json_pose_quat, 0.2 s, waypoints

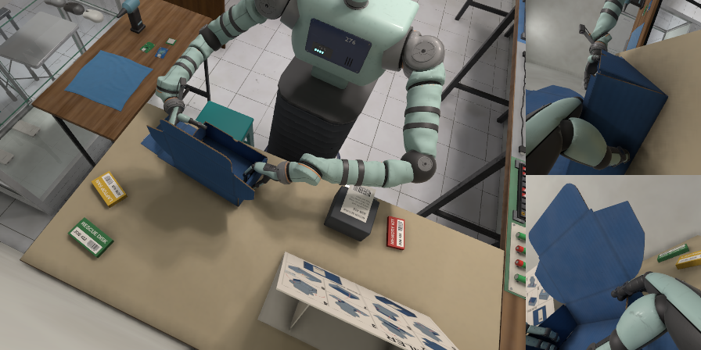R 500 -260 75, 7 98 -19, 99 -6 8, 80, tips 16 -7 104, 18 84 106, 6 88 105. L 526 -41 25, 41 -27 -87, 4 96 -28, 8, tips 10 -28 105, 20 -48 107, 3 -49 107. Base. Camera 929 127 905, -45 -15 -88, -47 88 9
{"right": {"position": [0.500, -0.260, 0.075], "rotation": [0.414, -0.542, -0.547, -0.486], "gripper": 0.080, "thumb": [0.016, -0.007, 0.104], "index": [0.018, 0.084, 0.106], "middle": [0.006, 0.088, 0.105]}, "left": {"position": [0.526, -0.041, 0.025], "rotation": [0.210, -0.008, 0.968, -0.141], "gripper": 0.008, "thumb": [0.010, -0.028, 0.105], "index": [0.020, -0.048, 0.107], "middle": [0.003, -0.049, 0.107]}, "base": [0.000, 0.000, 0.000]}

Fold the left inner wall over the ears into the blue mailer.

{"right": {"position": [0.501, -0.259, 0.072], "rotation": [0.415, -0.543, -0.547, -0.483], "thumb": [0.013, -0.007, 0.104], "index": [0.018, 0.086, 0.105], "middle": [0.003, 0.086, 0.106]}, "left": {"position": [0.526, -0.039, 0.010], "rotation": [0.208, -0.008, 0.968, -0.139], "gripper": 0.000, "thumb": [0.014, -0.040, 0.103], "index": [0.019, -0.043, 0.106], "middle": [0.003, -0.043, 0.105]}}
